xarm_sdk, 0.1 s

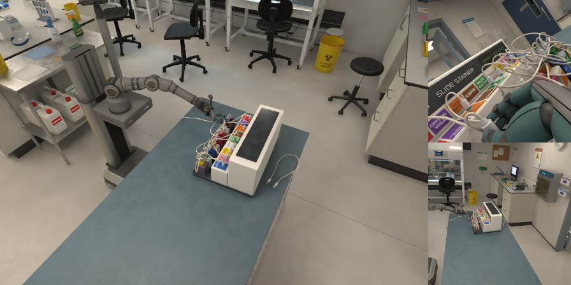R 784 141 975, 96 26 -8, 26 -96 2, 9, tips 13 28 104, 20 49 106, 6 49 105. Base. Camera 1277 -896 1977, -34 60 -72, 88 48 -1
arm.set_servo_cartesian([784.3, 140.8, 975.2, 164.8, -85.0, 30.5])
arm.set_gripper_position(91)
arm.move_thumb(13.2, 27.5, 104.0)
arm.move_index(19.7, 48.8, 105.5)
arm.move_middle(5.6, 48.6, 105.2)
base.move(0.0, 0.0, 0.0)

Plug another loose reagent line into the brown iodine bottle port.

arm.set_servo_cartesian([784.2, 140.7, 974.3, 165.0, -84.9, 30.3])
arm.set_gripper_position(0)
arm.move_thumb(14.6, 42.9, 98.5)
arm.move_index(18.6, 41.5, 102.1)
arm.move_middle(4.6, 41.4, 101.7)
base.move(-0.1, -0.1, 0.0)
